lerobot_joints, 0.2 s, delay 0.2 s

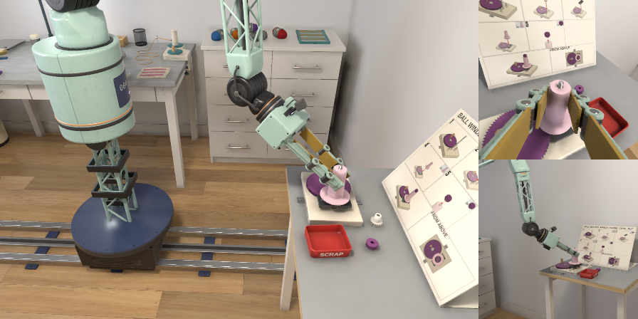R joints 30 61 113 0 -51 0, 867 -480 903, 72 -41 -55, -50 -87 0, 37. Torso joints 255. Camera 646 -1202 1457, -4 82 -58, 100 5 0
{"j1.pos": 29.9, "j2.pos": 61.5, "j3.pos": 113.0, "j4.pos": 0.0, "j5.pos": -50.9, "j6.pos": 0.1, "grip.pos": 21, "t1.pos": 254.7}

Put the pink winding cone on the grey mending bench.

{"j1.pos": 29.9, "j2.pos": 55.6, "j3.pos": 114.9, "j4.pos": -0.1, "j5.pos": -46.9, "j6.pos": 0.2, "grip.pos": 0, "t1.pos": 254.8}
